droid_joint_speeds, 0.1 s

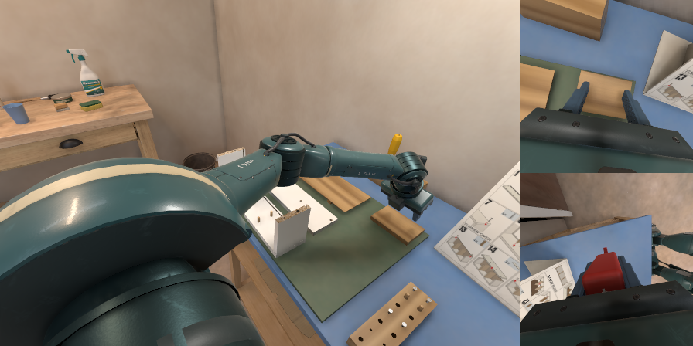R joints 80 58 -72 101 -93 100 -48, 462 -300 1013, 0 1 -100, -100 0 0, 42. L joints 73 32 -84 58 -117 54 33, 690 265 878, 50 1 -87, 0 -100 -1, 60. Torso joints 413. Base. Head 58 36. Camera 76 74 1357, 43 69 -58, 84 -54 0

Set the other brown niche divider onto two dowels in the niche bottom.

[0.00, 0.01, 0.00, 0.01, 0.00, 0.00, 0.00, 0.71, -0.14, -0.04, -0.02, -0.11, -0.06, -0.17, 0.00, 0.46, 0.000, 0.000, 0.000, 0.00, 0.00, 0.00]
